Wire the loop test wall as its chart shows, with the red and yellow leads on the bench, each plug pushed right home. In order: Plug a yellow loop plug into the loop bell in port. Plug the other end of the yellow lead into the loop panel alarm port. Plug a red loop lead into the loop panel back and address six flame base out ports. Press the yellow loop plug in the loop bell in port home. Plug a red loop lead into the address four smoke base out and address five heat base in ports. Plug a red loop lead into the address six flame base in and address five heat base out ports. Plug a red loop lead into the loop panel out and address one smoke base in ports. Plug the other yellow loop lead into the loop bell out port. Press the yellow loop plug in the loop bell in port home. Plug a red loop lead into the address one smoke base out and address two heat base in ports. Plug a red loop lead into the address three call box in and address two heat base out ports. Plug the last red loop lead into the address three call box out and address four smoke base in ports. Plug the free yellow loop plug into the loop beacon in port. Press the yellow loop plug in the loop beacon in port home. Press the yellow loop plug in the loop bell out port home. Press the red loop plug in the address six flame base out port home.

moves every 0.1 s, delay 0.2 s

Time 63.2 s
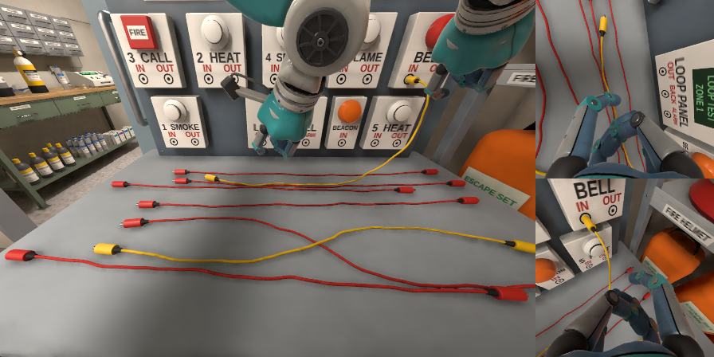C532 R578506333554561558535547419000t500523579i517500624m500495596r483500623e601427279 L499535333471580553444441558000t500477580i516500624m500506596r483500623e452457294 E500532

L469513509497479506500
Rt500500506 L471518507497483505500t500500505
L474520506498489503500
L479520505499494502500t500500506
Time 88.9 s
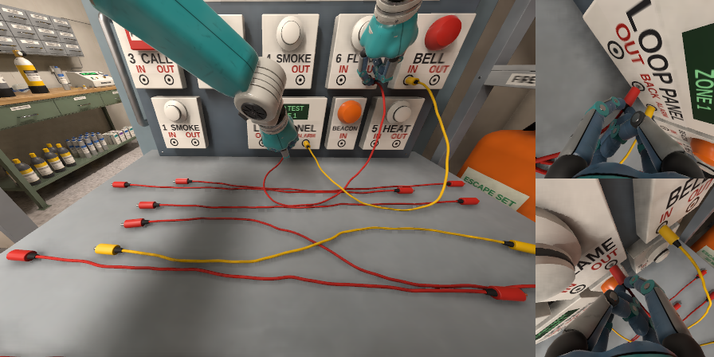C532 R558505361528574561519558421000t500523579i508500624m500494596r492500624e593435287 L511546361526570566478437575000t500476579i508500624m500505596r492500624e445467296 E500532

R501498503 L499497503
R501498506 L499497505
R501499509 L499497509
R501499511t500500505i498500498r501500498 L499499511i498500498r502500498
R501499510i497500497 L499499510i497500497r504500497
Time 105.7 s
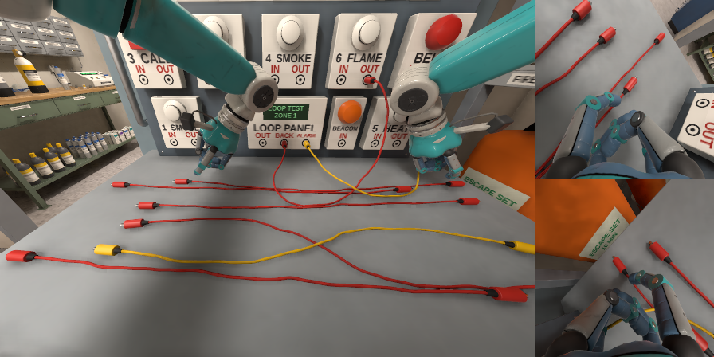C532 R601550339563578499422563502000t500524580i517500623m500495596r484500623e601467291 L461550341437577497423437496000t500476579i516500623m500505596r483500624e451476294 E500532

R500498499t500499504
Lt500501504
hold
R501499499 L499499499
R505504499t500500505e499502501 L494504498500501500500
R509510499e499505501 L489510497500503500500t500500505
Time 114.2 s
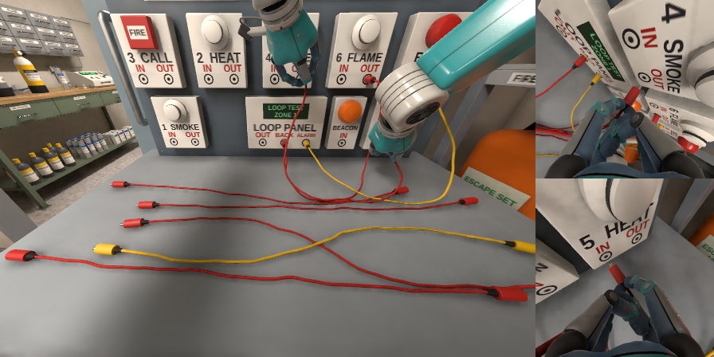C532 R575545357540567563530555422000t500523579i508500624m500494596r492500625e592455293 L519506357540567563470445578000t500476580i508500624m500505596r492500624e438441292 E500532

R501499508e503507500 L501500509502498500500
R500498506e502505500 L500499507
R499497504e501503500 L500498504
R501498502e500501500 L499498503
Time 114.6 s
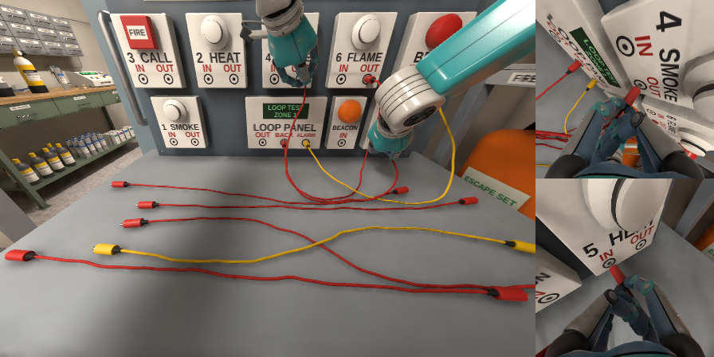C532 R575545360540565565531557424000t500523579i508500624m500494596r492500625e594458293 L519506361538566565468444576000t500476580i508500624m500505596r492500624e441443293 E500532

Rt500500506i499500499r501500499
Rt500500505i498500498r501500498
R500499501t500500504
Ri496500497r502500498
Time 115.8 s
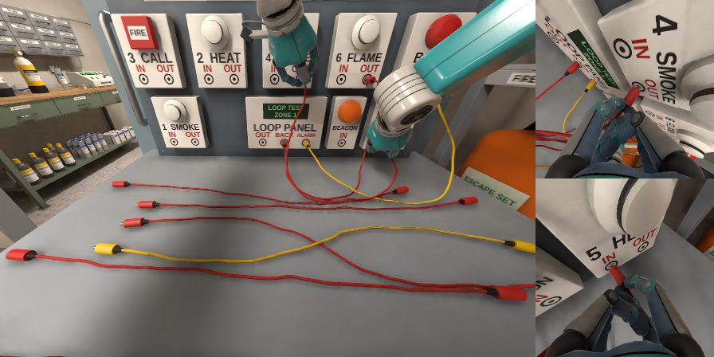C532 R576545361540565565531557424000t500524579i508500623m500495596r492500624e594459294 L519505362538566565468444576000t500476580i508500624m500505596r492500624e441443293 E500532

R501499510t500499504i494500499r506500498 L499498511t500501504i498500498r502500498
Ri493500498r507500497 Le503500500
R500499503i491500496r508500496 L499499504m500506490r502500497
R501499501t500500505i490500495r510500495 L499498501i495500497r504500497
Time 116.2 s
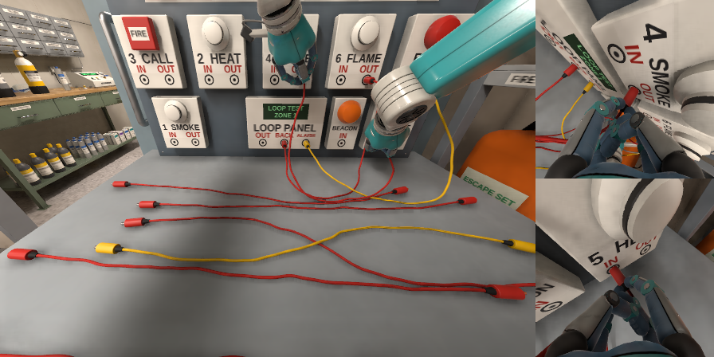C532 R576545363540565564530557424000t500523579i508500625m500495596r492500624e593460294 L519505364538566565468444576000t500476579i509500624m500505596r492500624e441444293 E500532

R501499501 Li493500496r505500497
Lt500500505i492500495r507500497
L500498500
hold
hold
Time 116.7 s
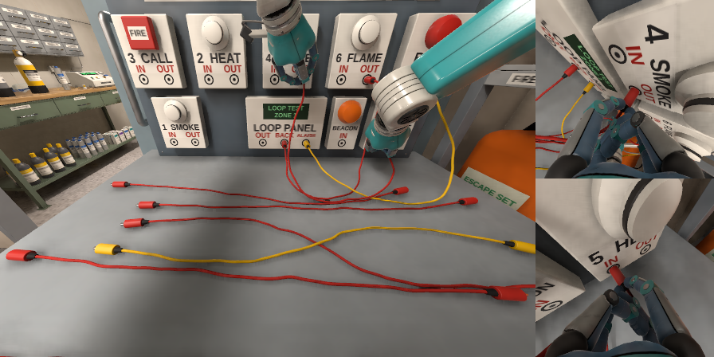C532 R576545362540565565531557424000t500524579i508500625m500494596r491500624e593459294 L519505364538566565468444576000t500476579i508500623m500505596r491500623e441443293 E500532

Lt500500506i506500500m500506491r494500500
Lt500501504
Li506500500
L500499500i507500500r493500500
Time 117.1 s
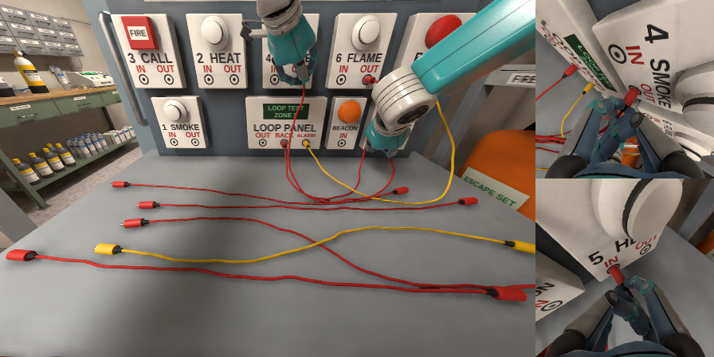C532 R576545362540565565531557424000t500524580i508500625m500495597r491500624e594459294 L519505364538566565468443576000t500476580i511500623m500505596r489500623e441443293 E500532

Li504500500r496500500
Lt500500505
Lm500506490
hold
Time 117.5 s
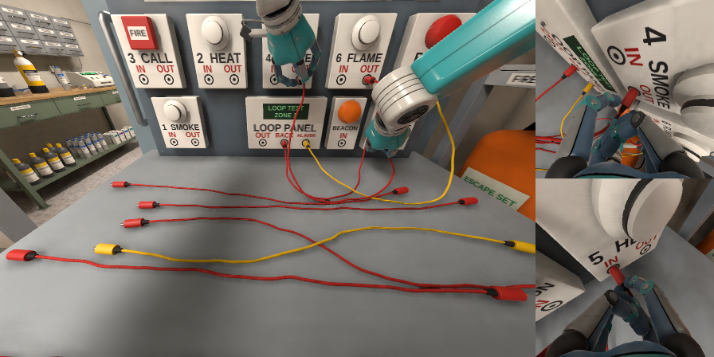C532 R576545362540565565531557424000t500524579i508500625m500495596r491500624e594459294 L519505364538566565468443576000t500476579i517500623m500505596r483500623e441443293 E500532

hold
Ri506500500r494500500
hold
Rt500499504i506500500r494500500
Ri506500500r494500500 Lt500501504
Ri504500501r493500501
Rt500500505i502500501
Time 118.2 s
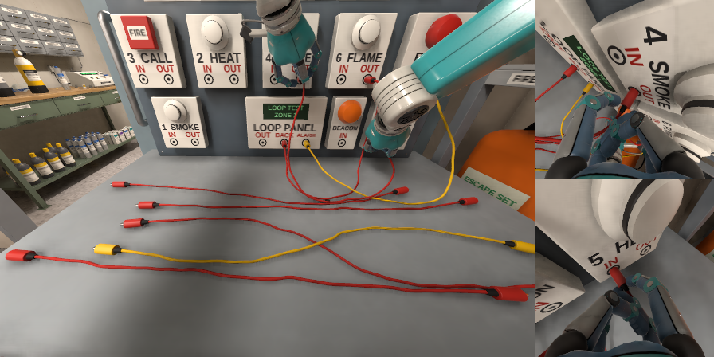C532 R576545363540565565531557424000t500523579i513500624m500495597r486500624e593459294 L519505364538566565468443576000t500476580i517500623m500505596r483500623e441443293 E500532

Ri501500500r499500500 Lt500500505
Rt500500506i500500499
Rr502500499
Ri501500499
hold
Rt500499505
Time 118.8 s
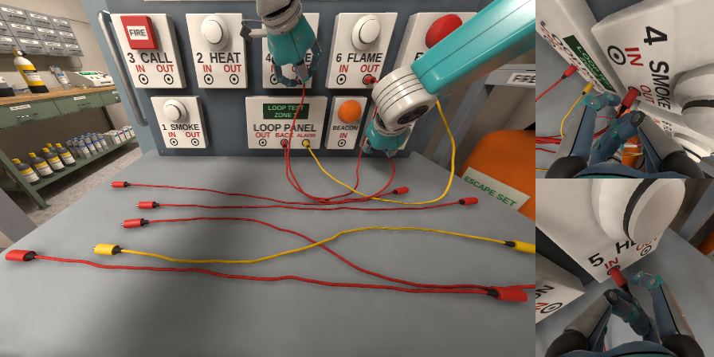C532 R576545363540565565531557424000t500524580i516500624m500495597r483500624e593459294 L519505364538566565468443576000t500476579i517500623m500505596r483500623e441443293 E500532

R499498498t500499504 L500498498
R498496495 L499496495t500501504
R497494491 L497494491
R495490483t500500505 L494494483
R493486473 L492495474t500500505
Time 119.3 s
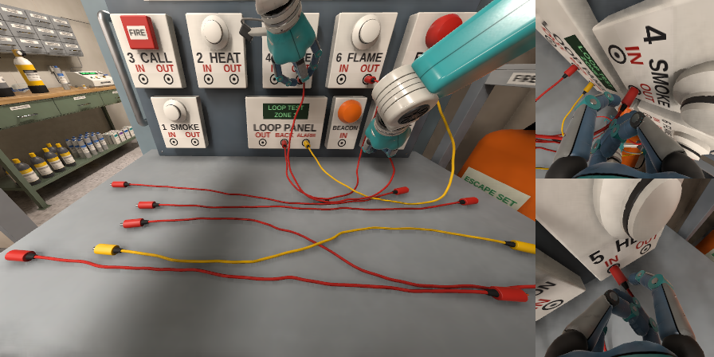C532 R575544361539565565531557424000t500523579i516500623m500495596r483500624e594458293 L518504362538566565468443576000t500477579i517500623m500505596r483500623e440442292 E500532

R490482461t500500506 L488497463
R488480452 L484502455499499500500m500506490
R486478445 L478508455498496501500e479489495
R486478442 L473512461498493502500e484492496
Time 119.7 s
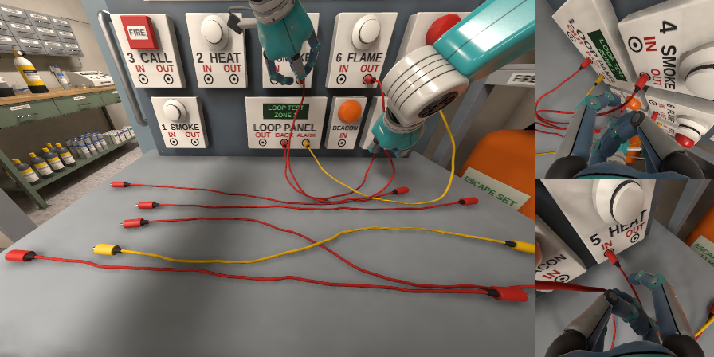C532 R571537346539565565531557424000t500524579i516500623m500495596r483500624e597451291 L513504348538566565467444576000t500476579i517500623m500506596r483500623e432436291 E500532

R487480446501502500500t500499505 L468515472496487504500
R488483453502505501500t500499504 L463517483494482505500
R491491467502511503500e487498504 L460518493493478506500t500501504
R494498481503516504500 L458518499493475506500
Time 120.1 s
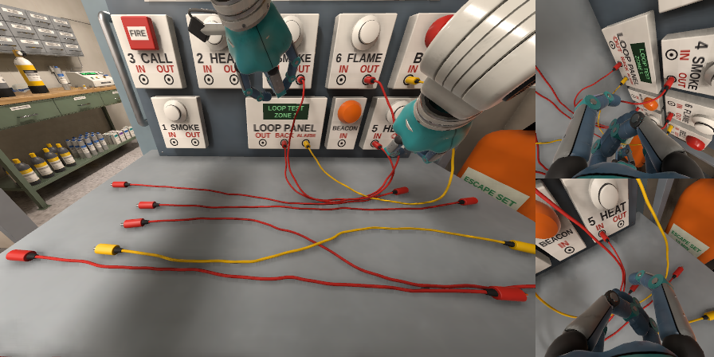C532 R566529323541564565528559424000t500524579i516500623m500495597r483500624e597445290 L499511335522571567457446572000t500476580i517500623m500505596r483500623e426434289 E500532

R496505495505521506500t500500505 L457518501493474507500t500500504
R498510504507524507500 L457518502493474507500t500500505
R500512509507526507500t500500506 L457518502492475507500
R500513509507526507500 L456518501492475507500e500509504
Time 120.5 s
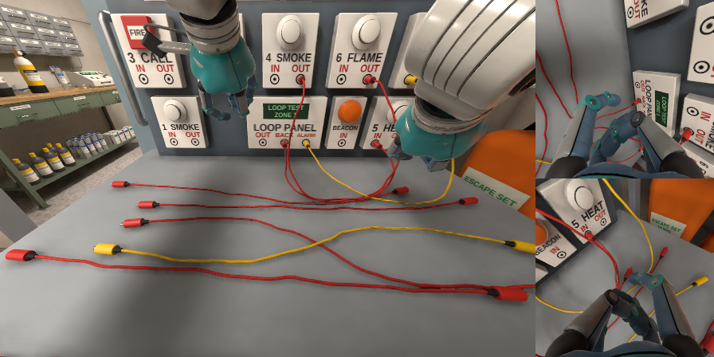C532 R564531319553564556501565424000t500524579i516500623m500495596r483500624e591450293 L480519335491578562437447557000t500476579i517500623m500506596r483500623e426436290 E500532

R500512509507526507500 L457518501493474507500e500510504
R500512509507526507500 L457518502493474507500e500513505
R501512510507526508500t500499505 L457518502493475507500
R500512510507526508500t500499504 L457518502493475506500t500500504
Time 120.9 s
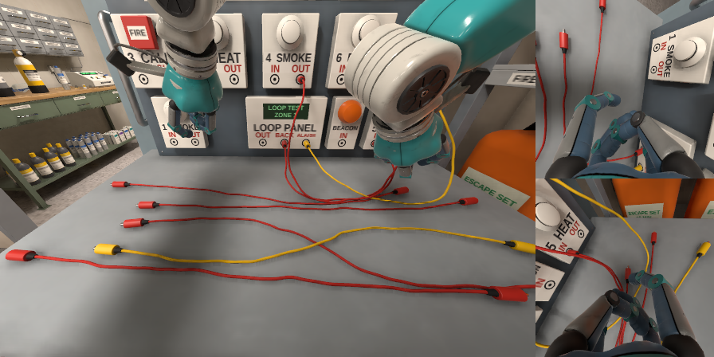C532 R564537323565566538466570438000t500524580i516500623m500495597r483500624e587459295 L461527336462582544425446537000t500476579i517500623m500505596r483500623e425440292 E500532

R501512510507526507500 L457519501493475506500
R501512509507526507500 L456519502493475507500
R501511509507526508500t500500505 L458521502494478506500
R500511509507525508500 L462523501495483505500t500500505
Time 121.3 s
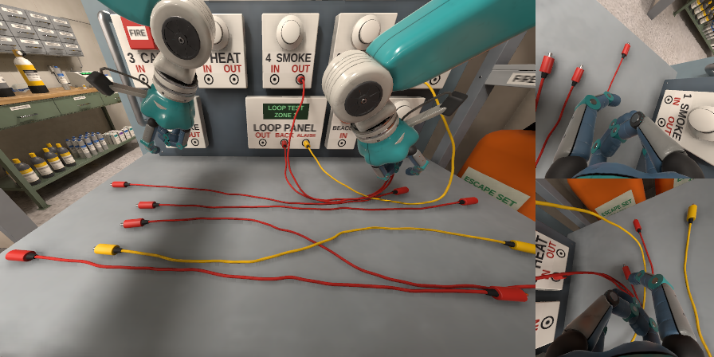C532 R565543328569570518438570464000t500523579i516500623m500495596r483500624e586467296 L442536336443580517421441514000t500476579i517500623m500505596r483500623e423450294 E500532

R500510509506523507500t500500506 L468523500497489503500e495520503
R501509507505520505500 L475522500499494501500
R501507505504515504500e497508500 L482518500
R501504503503510503500e498503500 L489512500500499501500
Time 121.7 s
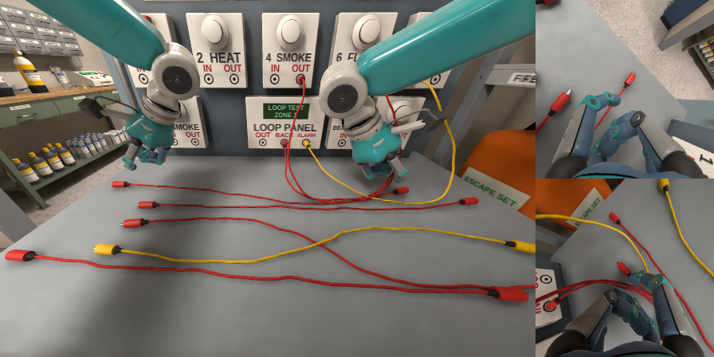C532 R565548331565576501424565494000t500524580i516500623m500495596r483500624e584473296 L428546336437578502422437502000t500476579i517500623m500505596r483500623e420458296 E500532

Rt500499505 L495505499
Rt500499504
R500499499500500500500 Lt500501504
hold
